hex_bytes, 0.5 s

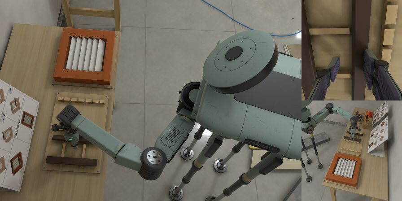R -232 1416 496, -1 100 -4, 7 4 100, 43. Base. Camera 1451, 6 89 45, 100 -7 0

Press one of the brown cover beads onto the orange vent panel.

8088B17D69717FA802A46800800800
